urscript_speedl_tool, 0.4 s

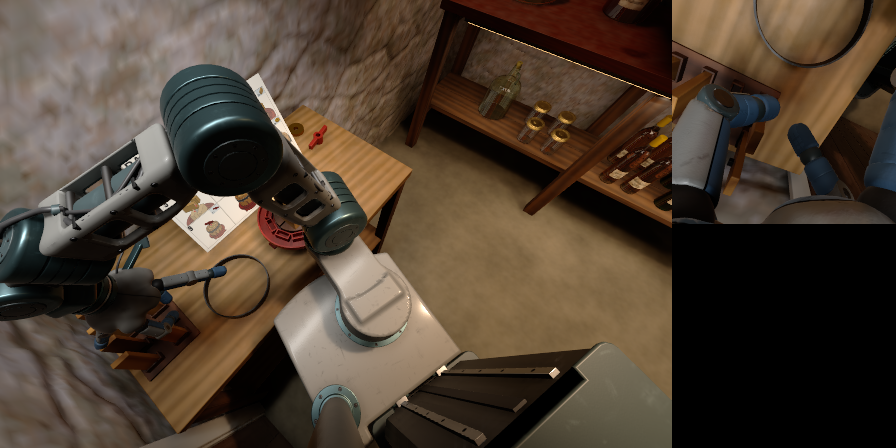R -334 564 115, 8 99 9, 53 4 -84, 18, tips 0 -18 157, 124 0 138, 0 18 157, -124 0 138. Base. Camera 738, 0 88 47, 100 0 0

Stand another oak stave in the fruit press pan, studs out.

speedl(in_tool([-0.119, 0.016, 0.019, 0.00, 0.06, -0.62]), a=5)
rq_move(227)
set_thumb([0.000, 0.000, 0.000])
set_index([0.000, 0.000, 0.000])
set_middle([0.000, 0.000, 0.000])
set_ring([0.000, 0.000, 0.000])
set_base([0.000, 0.000, 0.000])
